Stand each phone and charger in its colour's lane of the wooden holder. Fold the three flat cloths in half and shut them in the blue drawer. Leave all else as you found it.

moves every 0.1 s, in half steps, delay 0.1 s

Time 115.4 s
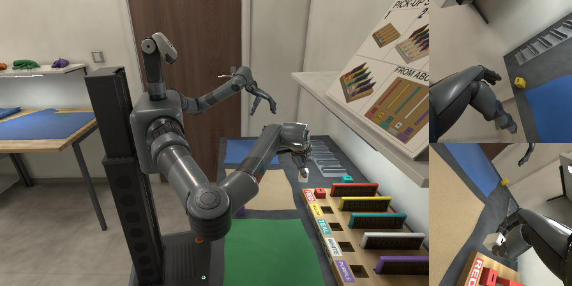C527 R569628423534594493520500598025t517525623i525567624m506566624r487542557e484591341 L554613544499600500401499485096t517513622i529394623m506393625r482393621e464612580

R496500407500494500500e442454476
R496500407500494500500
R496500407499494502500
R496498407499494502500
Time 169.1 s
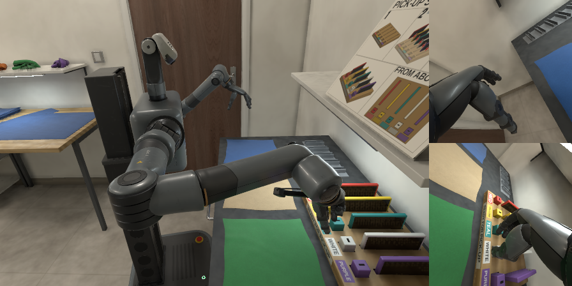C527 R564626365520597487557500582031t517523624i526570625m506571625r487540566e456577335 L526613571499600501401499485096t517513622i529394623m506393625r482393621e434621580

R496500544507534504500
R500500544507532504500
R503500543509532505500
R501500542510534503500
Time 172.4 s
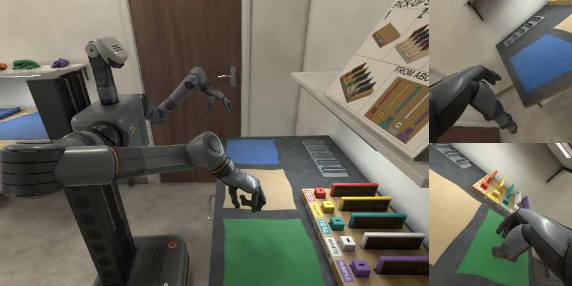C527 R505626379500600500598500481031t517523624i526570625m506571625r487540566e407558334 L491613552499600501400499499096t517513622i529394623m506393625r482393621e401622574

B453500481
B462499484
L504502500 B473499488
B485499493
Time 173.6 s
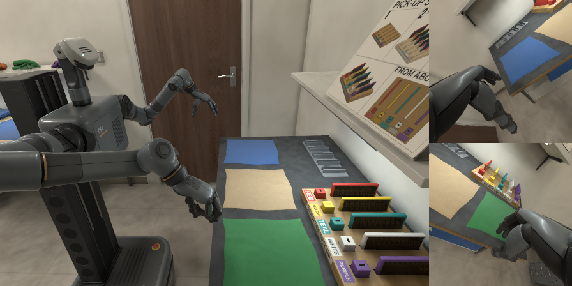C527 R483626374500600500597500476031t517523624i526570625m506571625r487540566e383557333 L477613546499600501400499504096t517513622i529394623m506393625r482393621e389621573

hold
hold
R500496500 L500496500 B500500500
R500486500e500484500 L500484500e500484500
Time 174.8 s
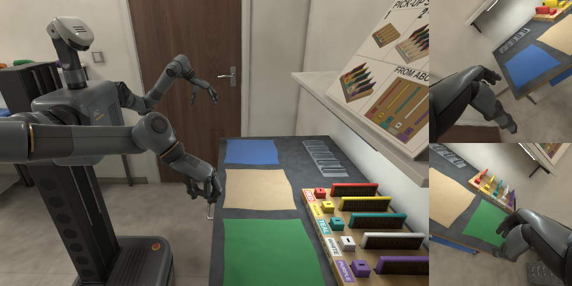C527 R483606374500600500597500476031t517523624i526570625m506571625r487540566e382540333 L477594546499600501400499504096t517513622i529394623m506393625r482393621e390603573

R500464500e502458501 L500462500e498460499
R500472500e503456502 L500472500e492466498
R500486500e502474501 L500488500e492480498
hold
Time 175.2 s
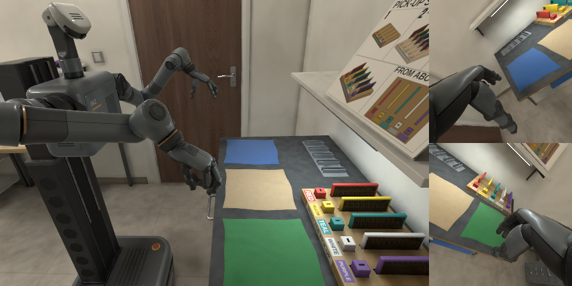C527 R483601374500600500597500476031t517523624i526570625m506571625r487540566e383532333 L477588546499600501400499504096t517513622i529394623m506393625r482393621e389596573

L500500500
hold
hold
hold
R498498496
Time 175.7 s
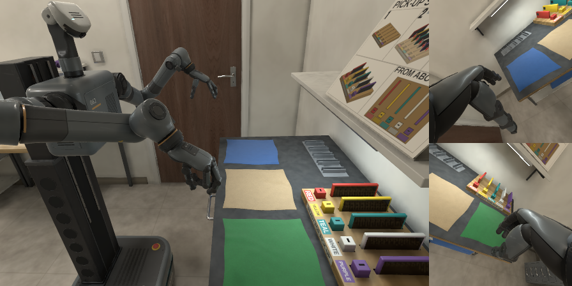C527 R483601374500600500597500476031t517523624i526570625m506571625r487540566e383532333 L477588546499600501400499504096t517513622i529394623m506393625r482393621e389596573

R497502485498502499500
R495506469497504498500
R489510455495506497500
R485516443493508496500
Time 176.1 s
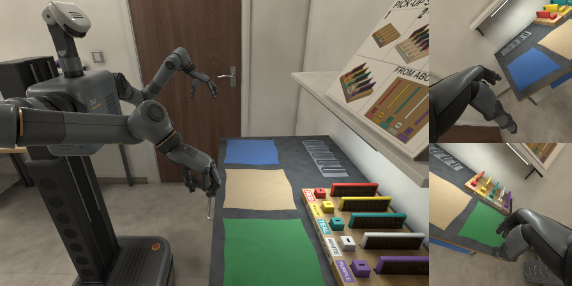C527 R482602369501600498597499474031t517523624i526570625m506571625r487540566e379536331 L477588547499600501400499504096t517513622i529394623m506393625r482393621e389596573

R479526437490510497500e462554482
R475534439490510497500e459568483
R473544447492508498500e455578486
R468558459494506499500e457590491
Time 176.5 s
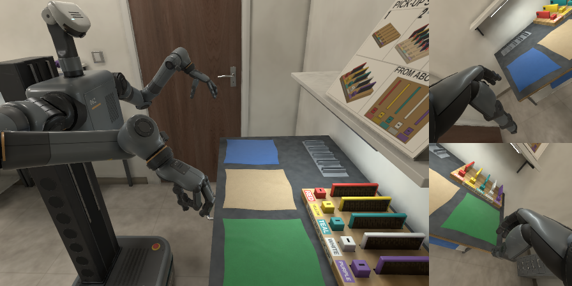C527 R478608356503600492594494468031t517523624i526570625m506571625r487540566e370550328 L477588546499600501400499504096t517513622i529394623m506393625r482393621e389596573

R473564480496504500500e464604498 Le500500500
R476570505e475610507
R480572530498498499500e483620518
R489566558501492498500e493622528
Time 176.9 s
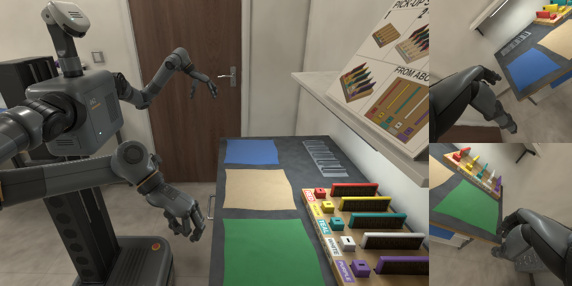C527 R472622354503599489594493466031t517523624i526570625m506571625r487540566e364573329 L477588546499600501400499504096t517513622i529394623m506393625r482393621e389596573

R495560585502488497500e506620538
R502548605503486495500e518614545
R506532617504484493500e525606553
R509516625504482493500e531594557
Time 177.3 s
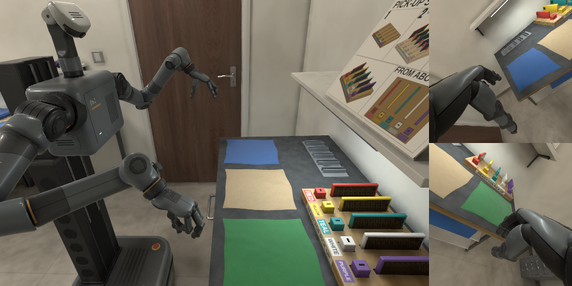C527 R471634373507599491596491475031t517523624i526570625m506571625r487540566e367598339 L477588546499600501400499504096t517513622i529394623m506393625r482393621e389596573

R509502628505480491500e535582559
R506490621506482490500e534568557
R502482608506484490500e532556553
R501478591503486490500e529542547
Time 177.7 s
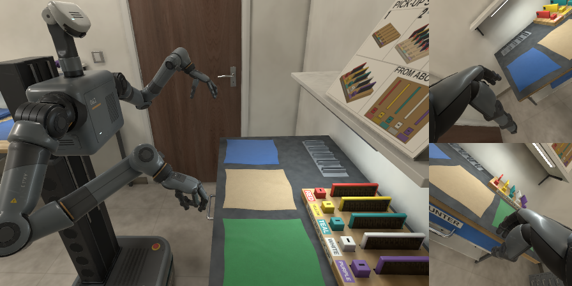C527 R473633400515599496598485487031t517523624i526570625m506571625r487540566e375614351 L477588546499600501400499504096t517513622i529394623m506393625r482393621e389596573

R500480572502488492500e523530536
R499484550503490495500e515520527
R499490530
R498496511501498498500
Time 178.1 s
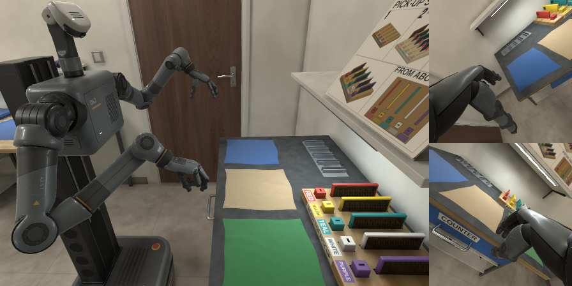C527 R473629414520598499598480495031t517523624i526570625m506571625r487540566e379619357 L477588547499600501400499504096t517513622i529394623m506393625r482393621e389596573

hold
hold
hold
Ri500501500
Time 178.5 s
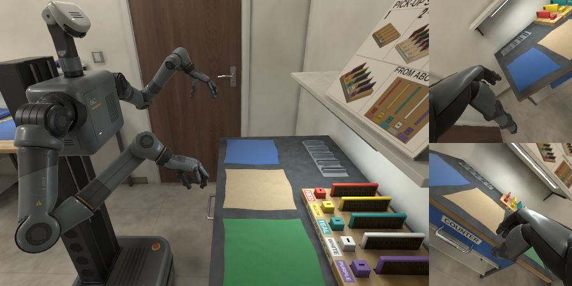C527 R473629415521598499598479496031t517523624i526570625m506571625r487540566e379619357 L477588546499600501400499504096t517513622i529394623m506393625r482393621e389596573

Rt500496500i501506501m500502500r500500501
Rt500486501i502517502m500511501r500498513
Rt500477501i502524501m500524502r500510538
Rt500470498i503529497m500528500r497546553
Rt500477497i502520497m500522500r495562541
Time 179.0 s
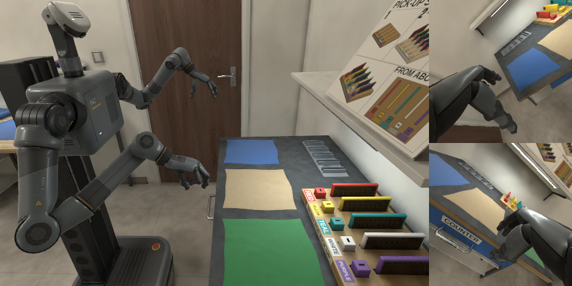C527 R473629415521598499598479495066t517506625i527590627m506587627r487541592e379619357 L477588546499600501400499504096t517513622i529394623m506393625r482393621e389596573

Rt500485497m500515498
Rr498526501
Rr499512498
Rr499508499
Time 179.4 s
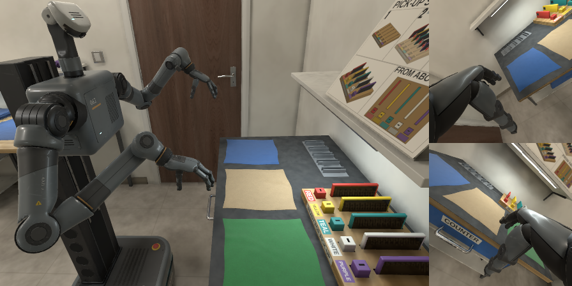C527 R473629415521598499598479495096t516487622i529606624m506606625r483600622e379619357 L477588546499600501400499504096t517513622i529394623m506393625r482393621e389596573

R500502500t500503501i500498501m500498500r500499499
R499506506499500497500t500508502i499492501m500492500r501491500
R496512511500500496500t500511502i499489501m500488500r501489500
R493518517500500493500t500510501i499488500m500488500r501489500
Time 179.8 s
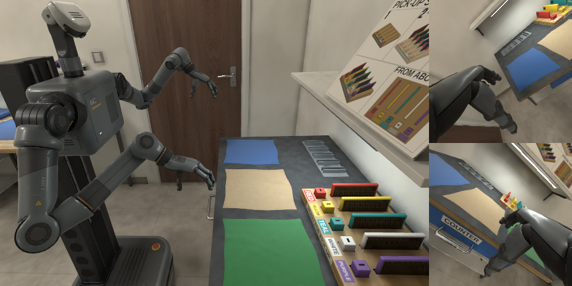C527 R473630416522597499597478496093t516492623i528600625m506602625r483598621e378619358 L477588546499600501400499504096t517513622i529394623m506393625r482393621e389596573

R492524521500500488500t500512500i499489500m500488500r501489500
R492528526499500486500t500510500i499488500m500488500r501489500
R491534527499500486500t500511500i499488500m500488500r501489500
R490534529499500486500t500511500i499489500m500488500r501488500
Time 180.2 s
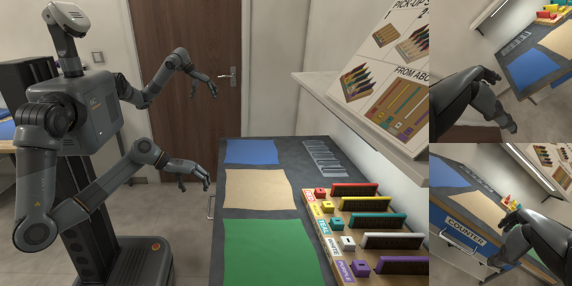C527 R472635420530595498595470496064t517505624i527585625m506586625r484585621e372620360 L477588546499600501400499504096t517513622i529394623m506393625r482393621e389596573

R490534529499500486500t500510500i499488500m500488500r501488500
R490534529500500484500t500510500i499489500m500488500r501489500
R491534527500500484500t500510500i499495500m500495500r501494500e482504511
R493536528499500486500t500502500m500499500e487504511
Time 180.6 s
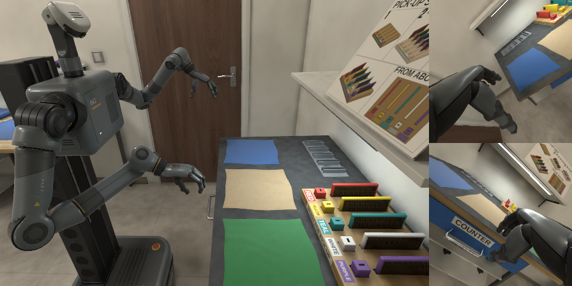C527 R470642427541591498591459496038t517517624i526571625m506572625r485571621e368622363 L477588546499600501400499504096t517513622i529394623m506393625r482393621e389596573

R493536528499500486500t500504499i500495499m500497499e489506515
R494536527501500487500t500501500i500498500m500497500e492506514
R498538524501500487500t500503500m500499500
R504540521499500486500t501510498i500496499m500498499
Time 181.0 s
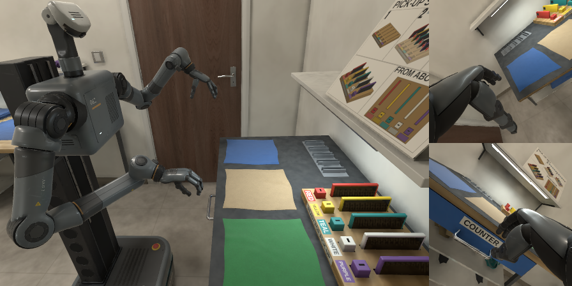C527 R469649432550587497587450496031t517521623i525568624m506570624r485570621e366623366 L477588546499600501400499504096t517513622i529394623m506393625r482393621e389596573

R508540518500498488500t500501500i500499500m500499500
R513540514500498488500t500501500i500501500m500499500
R515540511500500488500m500501501
R515536506501500491500
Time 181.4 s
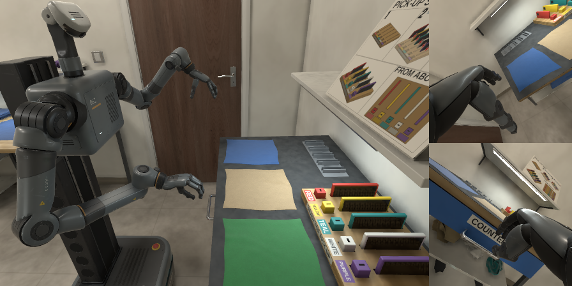C527 R471658436559581497581441496027t517525623i525568624m506569624r485570621e368625369 L477588546499600501400499504096t517513622i529394623m506393625r482393621e389596573

R515530506501500494500
R513524505500500496500
R510520503500500496500
R508516502
